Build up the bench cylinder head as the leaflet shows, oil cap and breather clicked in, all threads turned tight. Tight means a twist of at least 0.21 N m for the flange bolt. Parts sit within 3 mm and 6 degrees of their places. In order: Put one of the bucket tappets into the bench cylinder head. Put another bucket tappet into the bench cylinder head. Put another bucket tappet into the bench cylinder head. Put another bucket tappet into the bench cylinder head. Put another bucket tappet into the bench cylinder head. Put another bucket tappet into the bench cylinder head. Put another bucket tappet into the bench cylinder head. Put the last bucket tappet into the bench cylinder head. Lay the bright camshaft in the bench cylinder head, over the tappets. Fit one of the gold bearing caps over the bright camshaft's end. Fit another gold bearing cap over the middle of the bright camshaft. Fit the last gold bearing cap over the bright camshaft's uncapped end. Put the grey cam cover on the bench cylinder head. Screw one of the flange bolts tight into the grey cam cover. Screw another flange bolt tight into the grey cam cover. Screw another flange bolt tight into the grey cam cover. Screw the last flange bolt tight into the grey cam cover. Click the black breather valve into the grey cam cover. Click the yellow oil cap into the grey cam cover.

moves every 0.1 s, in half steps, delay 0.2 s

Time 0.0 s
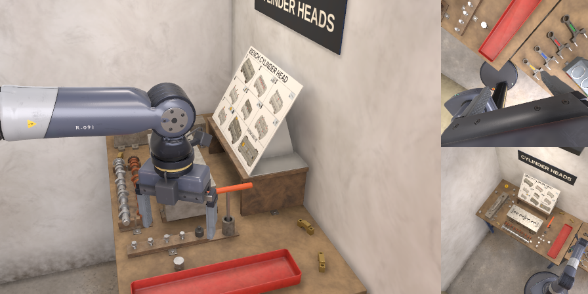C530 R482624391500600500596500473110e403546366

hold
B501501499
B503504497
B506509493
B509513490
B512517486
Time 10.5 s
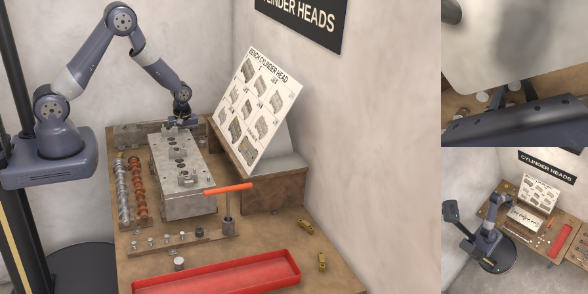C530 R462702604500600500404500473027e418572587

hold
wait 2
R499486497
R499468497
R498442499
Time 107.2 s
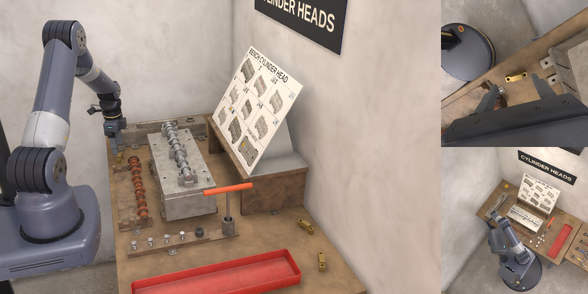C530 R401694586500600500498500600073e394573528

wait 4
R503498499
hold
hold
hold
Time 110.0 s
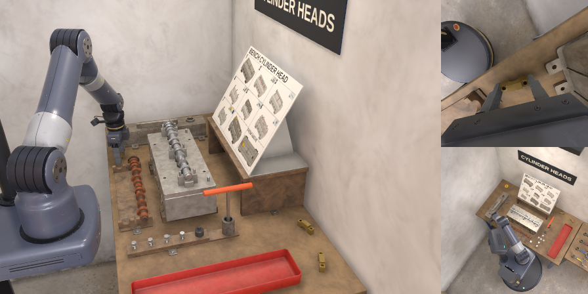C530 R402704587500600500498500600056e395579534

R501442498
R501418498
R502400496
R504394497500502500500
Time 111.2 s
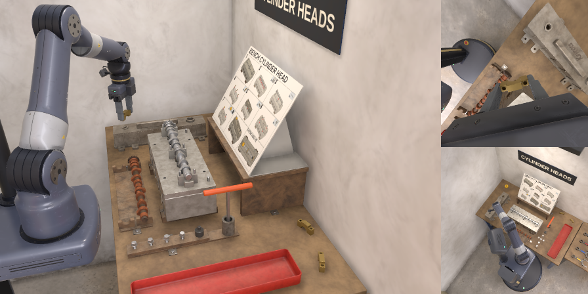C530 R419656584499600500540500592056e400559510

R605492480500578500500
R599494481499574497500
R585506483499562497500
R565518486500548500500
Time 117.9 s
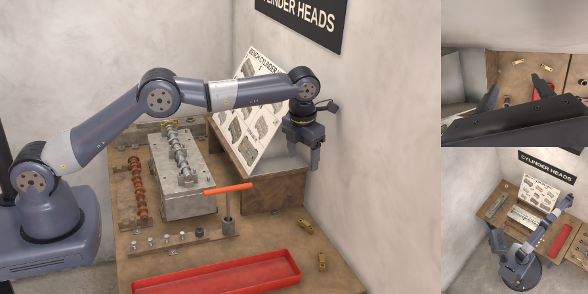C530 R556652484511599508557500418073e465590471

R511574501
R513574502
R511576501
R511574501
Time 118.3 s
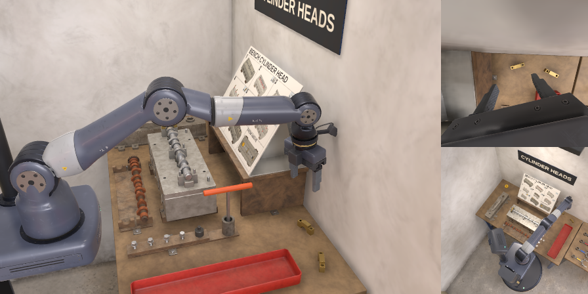C530 R559669485511599508557500418073e469597471

R511572501
R511572501
R511572501
R509556500
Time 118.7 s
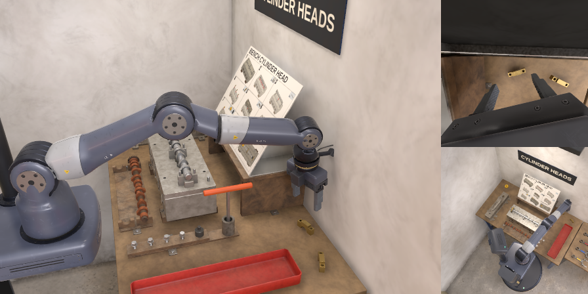C530 R561685485511599508557500418073e473607472

R504536500
R500514500
hold
hold
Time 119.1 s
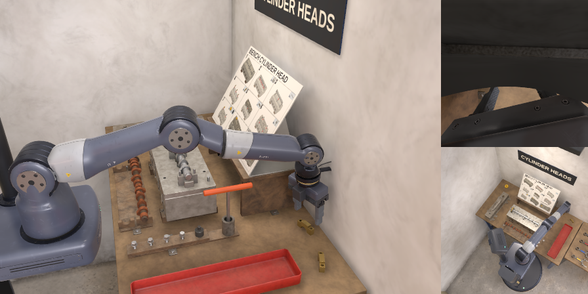C530 R563694485511599508557500418073e475614472

hold
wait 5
R495510497
R494522495
R494532495
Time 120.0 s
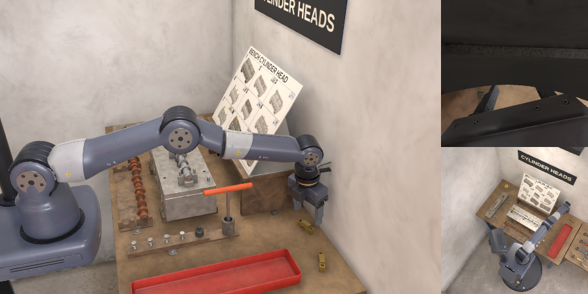C530 R563695485511599508557500418073e475614472

R497534496
R496532498
R498526499
R498514499
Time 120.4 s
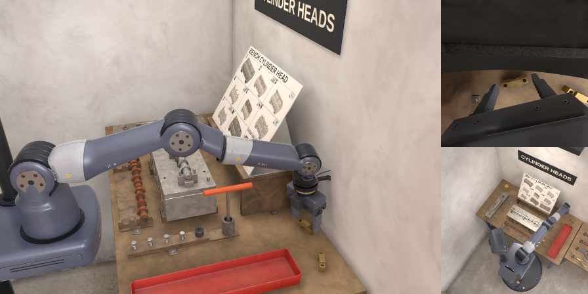C530 R562702484511599508557500418073e475617472

hold
hold
R498498499500502500472
hold
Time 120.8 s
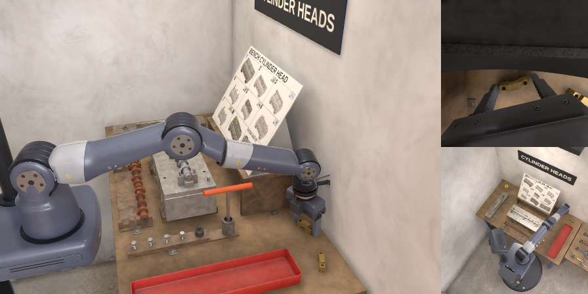C530 R562704484511599508557500418073e476618472

hold
hold
hold
hold
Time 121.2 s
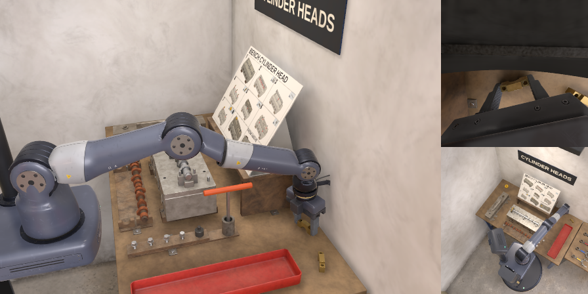C530 R562704484511599508557500418056e476618472

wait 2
R497486501
R497468501
R496442498
R495420497
R495402497
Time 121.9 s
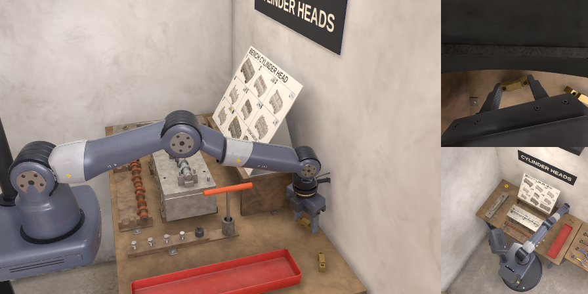C530 R562700485511599508557500418056e475614472

R492398498500498500500
R485394499500496500500
R473394500500494500500
R455404500500488500500
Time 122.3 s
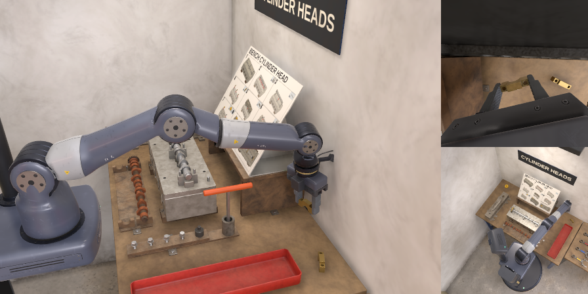C530 R561679484511599508558500418056e471601471

R437416499500484500500
R419436501502478501500
R405452501501474503500
R396470501499470502500
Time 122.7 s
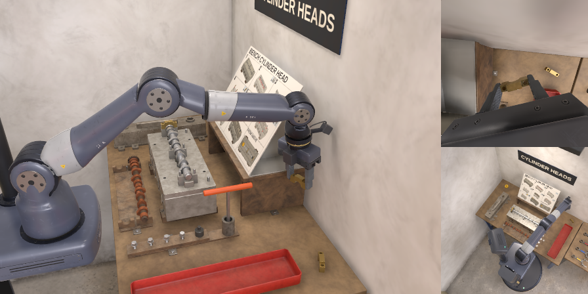C530 R550660484511599509565500424056e459581470

R392484501500470500500
R392494505500470500500
R390496509499468502500
R393496520499466502500
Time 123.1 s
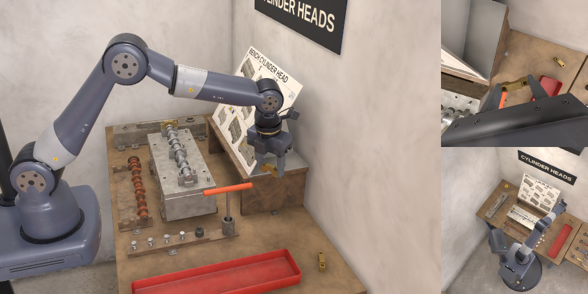C530 R528654485509599511580500440056e442563469

R395496529502466501500
R399494540502466501500
R405494550499466502500
R413496561499466502500
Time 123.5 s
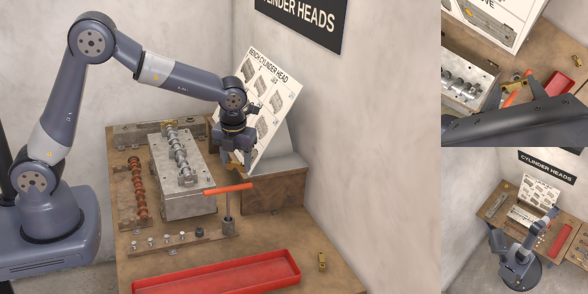C530 R505654491506599513593500463056e427554470

R419496571500466500500
R427496577502468501500
R433494583502468501500
R440496586500468500500
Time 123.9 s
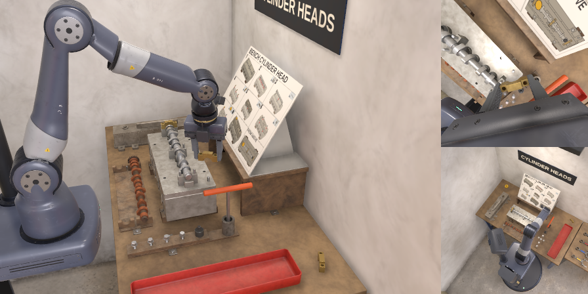C530 R486653506502599514599500488056e416550474

R441496589500470500500
R442496587502470501500
R443498585502470501500
R452510572502476501500
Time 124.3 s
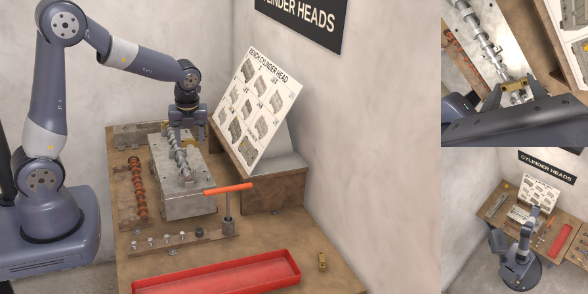C530 R473652525499599513599500511056e412550479

R465520554502482501500
R482526527502490501500
R495526506
R499516497500500500500
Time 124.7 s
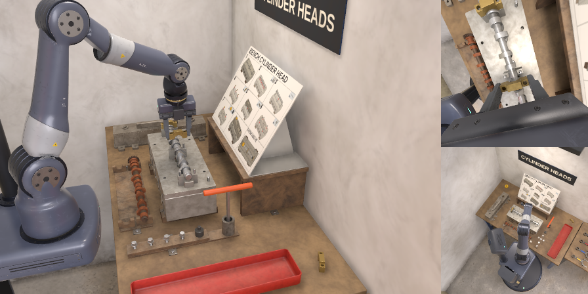C530 R464655539496599513596500528056e413551485

hold
hold
hold
hold
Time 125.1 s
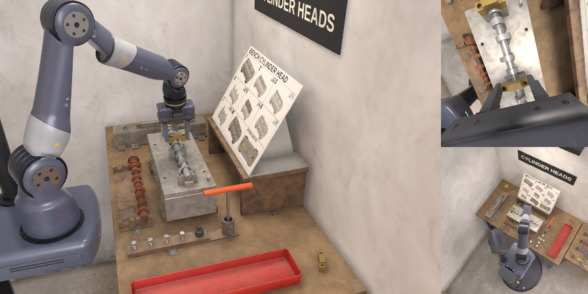C530 R464658540496599513596500528056e414552486

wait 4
R501500498
hold
hold
hold
R499508497497500501500
R497516496495500502500
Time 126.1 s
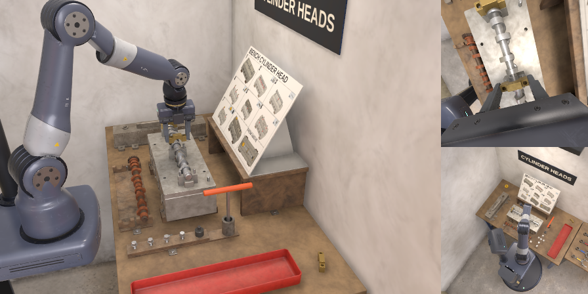C530 R464658540496599513596500528056e414552486

R497518496
R499516497
R499516497
R502518496
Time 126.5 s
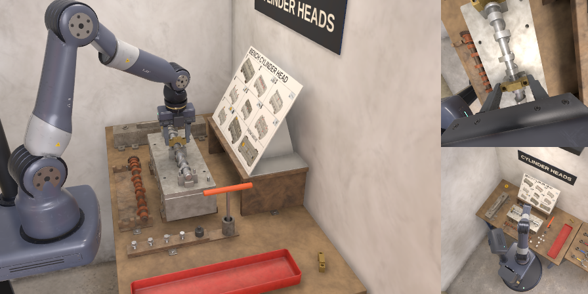C530 R464662539495599511596501528056e416553488

R502514496
R502508496
R502504496
hold
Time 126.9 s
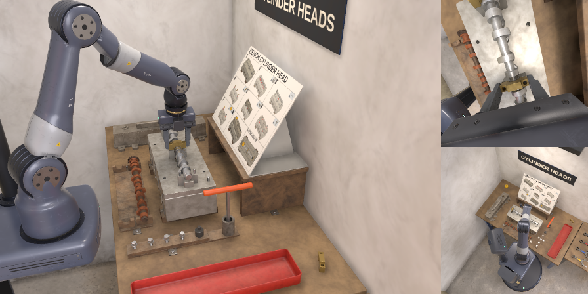C530 R464665539495599511596502528056e417554489

hold
R502502496498500499517
hold
hold
hold
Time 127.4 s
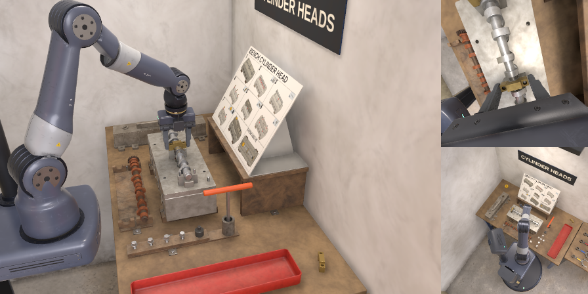C530 R464665539495599511596502528068e417554489

hold
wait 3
R498486499
R500470496
R511450488502506501500
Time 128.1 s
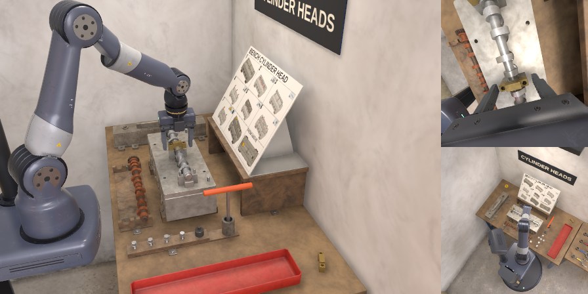C530 R464665539495599510596502528073e417554489

R526438475503514499500
R552456455503528499500
R572484438502540501500
R583498430504546502500
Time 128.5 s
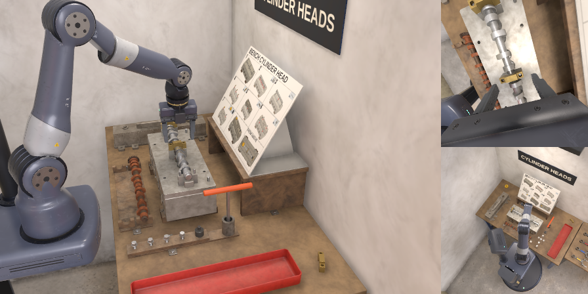C530 R468654536497599512598501521073e414551483

R583502430504546500500
R583504430504546497500
R583504430503546499500
R583504430503546499500
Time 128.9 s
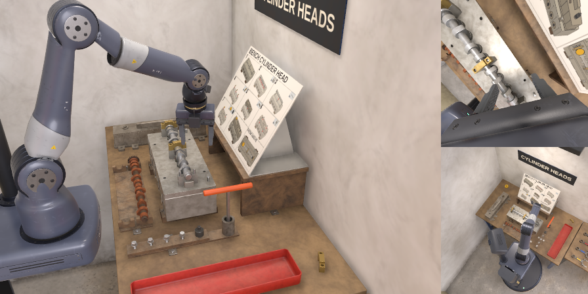C530 R486654521500599515599502487073e421553479

R584504428504546497500
R583502430502544496500
R583502430502544496500
R584504428502546496500
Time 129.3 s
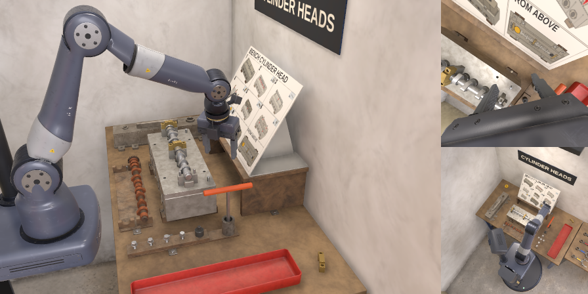C530 R504655505507598517589502454073e430556474

R582504427502546496500
R581502429502546496500
R581502429502546496500
R582502427502544496500
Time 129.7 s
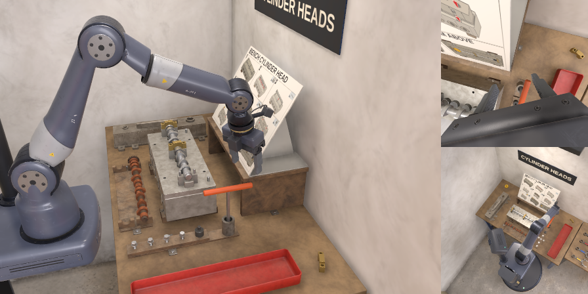C530 R522656490514598515567501426073e440562469

R581504429500544496500
R581504429500544496500
R581504429501546494500
R578512430501544494500
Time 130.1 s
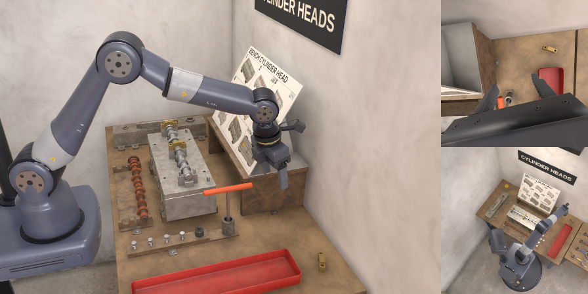C530 R543657472521597509535501406073e451571464

R573522432500542496500
R565538439499538497500
R554552451499530497500
R541564463500524496500
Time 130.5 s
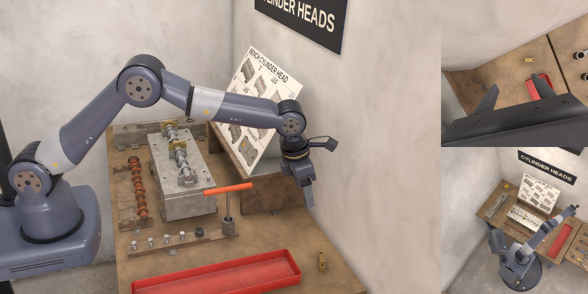C530 R557661458525597502506501400073e462584459

R531570471500518496500
R518572482499510497500
R509576491498506499500
R504576497
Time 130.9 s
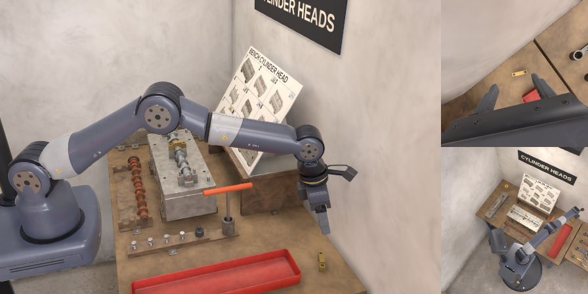C530 R566676451527596498490501401073e469597457

R500568500
R498552499
R498534499
R498516499
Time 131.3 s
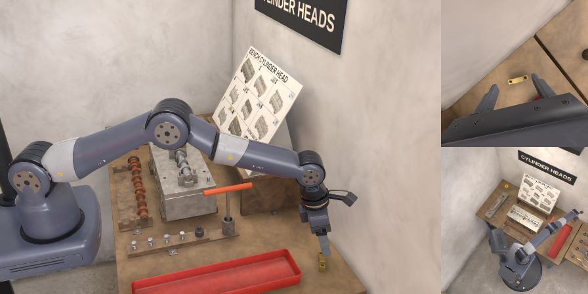C530 R567691450527596497488500401073e472605457

hold
hold
hold
hold
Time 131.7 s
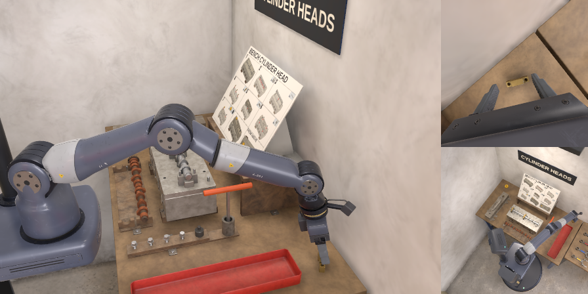C530 R567695450527596497488500401073e473606457

hold
hold
R496496503
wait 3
R495510497
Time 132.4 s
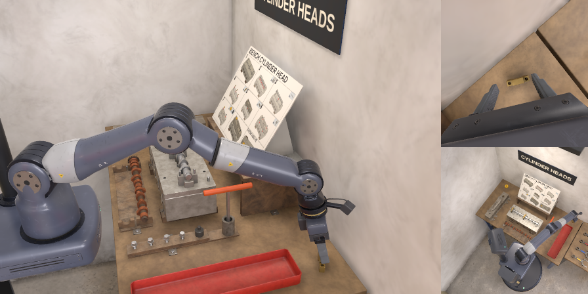C530 R567695450527596497488500401073e473606457

R492520494500502500500
R492528494
R496532495
R496534498
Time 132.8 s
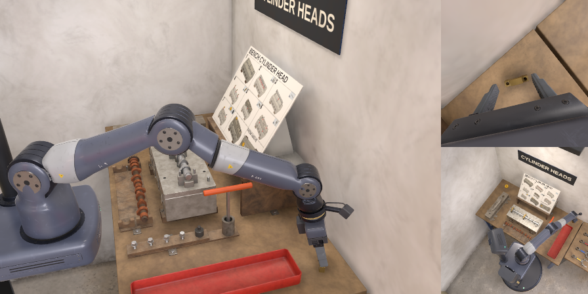C530 R566698449527596497487500401073e473607457

R498526499
hold
R497502501
hold
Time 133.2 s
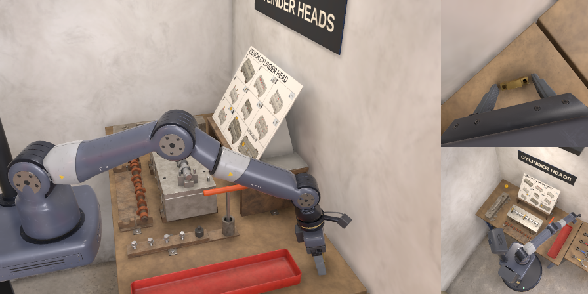C530 R566704449527596497487500401073e474610457

hold
R498498499501500498472
hold
hold
hold
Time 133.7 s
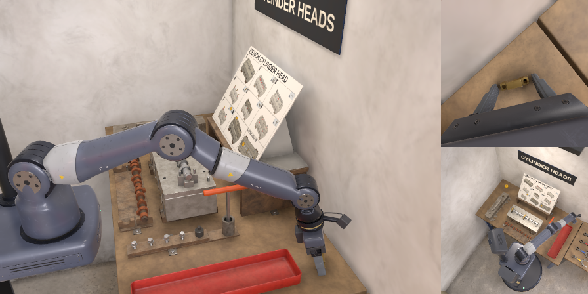C530 R566704449527596497487500401068e474609456

hold
hold
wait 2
R498484499
R498468499
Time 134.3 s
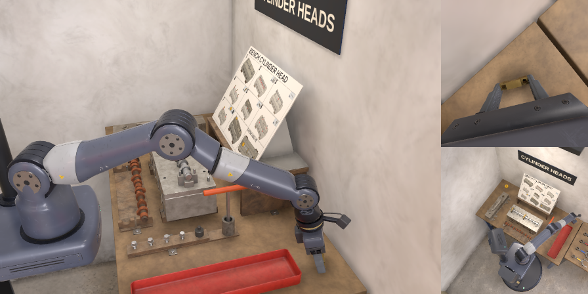C530 R566704449528596497487501401056e474609456

R498438499
R497414501
R497396501
R495392502
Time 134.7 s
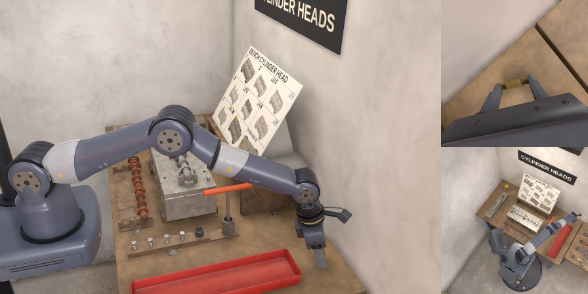C530 R566695449528596497487501401056e471602457

R486388506499504502500
R473392513499510502500
R456408525500516500500
R437418535500522500500
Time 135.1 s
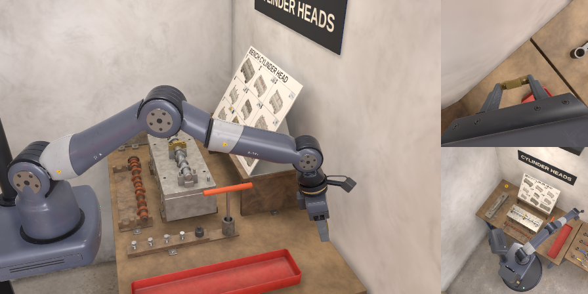C530 R564672450527596496485500401056e465590458

R419440544500528500500
R410460548500534500500
R405478550499536502500
R401488553499536502500
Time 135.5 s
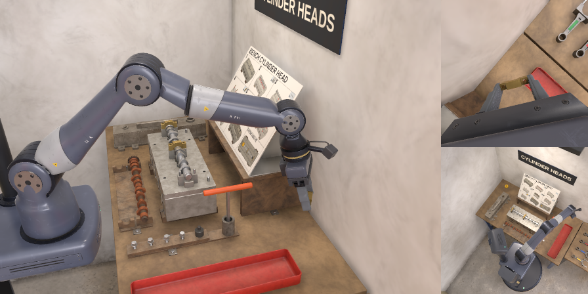C530 R550656458527596491467500405056e452571464

R401494553502534501500
R402496551502534501500
R401496553500536500500
R401496553500536500500
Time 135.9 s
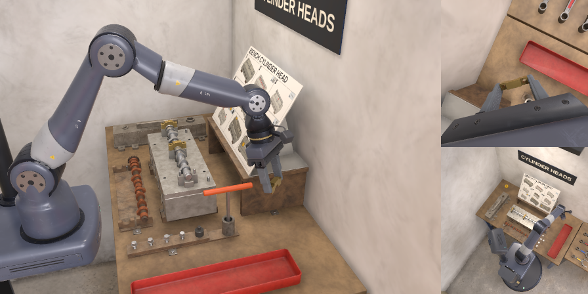C530 R529654470523596485444500417056e437560470

R401494553502536501500
R401494553501536503500
R400496555501536503500
R400496555500538500500
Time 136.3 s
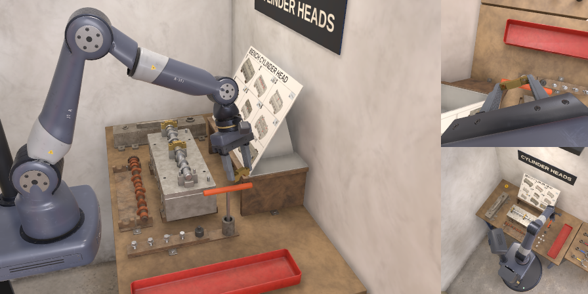C530 R508653482518596479424501435056e425554474

R401496553500536500500
R404498552502536501500
R419508544502530501500
R438520533501524503500
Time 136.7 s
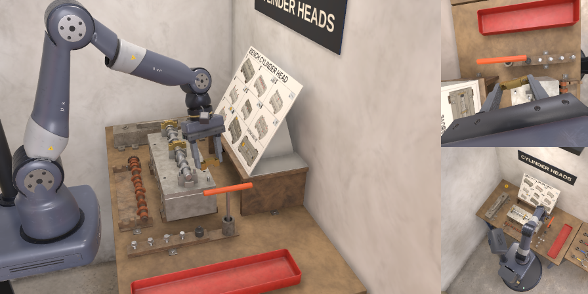C530 R486652495512596474409501458056e414550477

R465528520501514503500
R490528506
R498516499
R499504497
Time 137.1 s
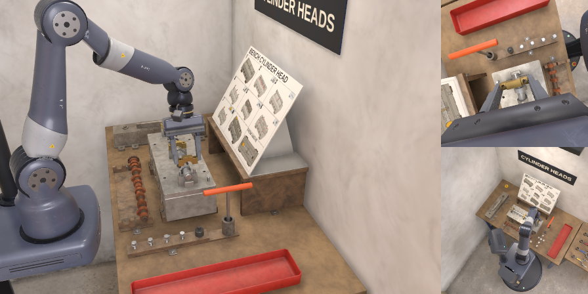C530 R475657501508596473404500472056e414550480

hold
hold
hold
hold
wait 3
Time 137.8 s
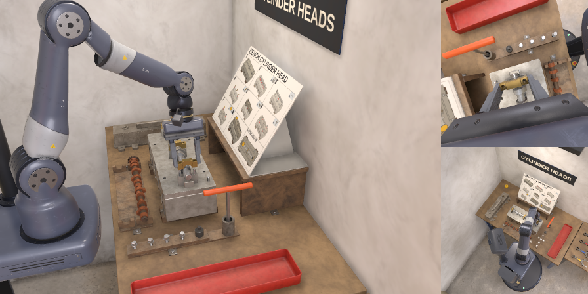C530 R475659501508596474404500472056e414550480

R501500498
R502500496
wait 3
R497508501498500499500
R496518500
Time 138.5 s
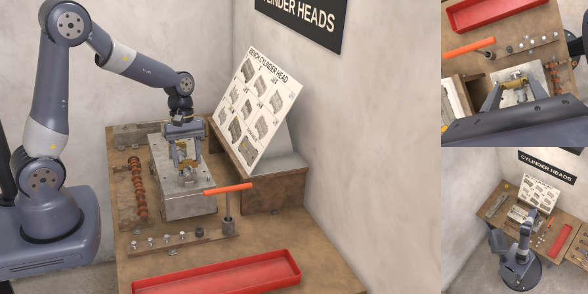C530 R475659501508596474404500472056e414551480

R496522500498502499500
R498520499
R501520498500500500500
R501514498
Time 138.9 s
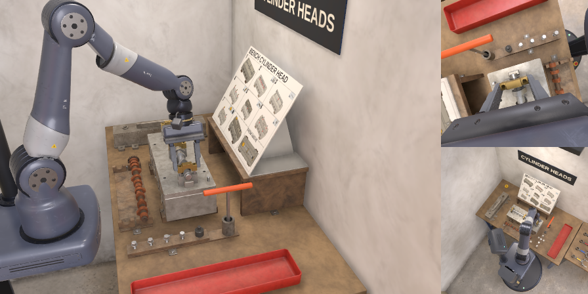C530 R475663501508596472404500473056e416552482

R501506498
hold
hold
R501502498500500500517
hold
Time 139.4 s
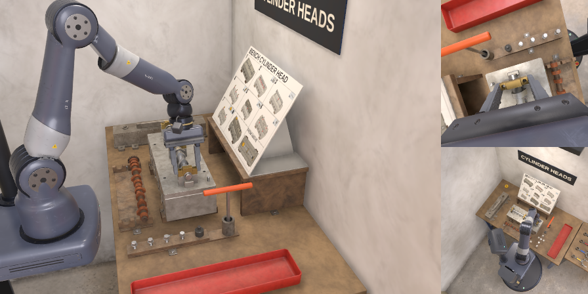C530 R475665501508596472404500473056e417552483

hold
hold
hold
hold
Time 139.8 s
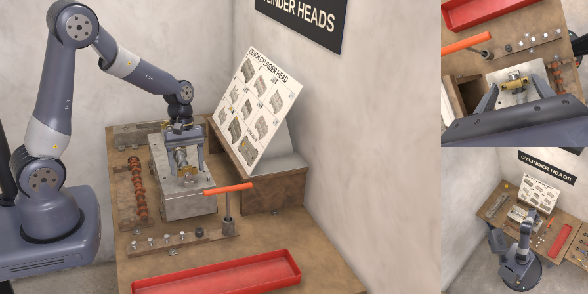C530 R475665501508596472404500473073e418552483

R498484499
R498464499
R499440497
R499426497
R499434497
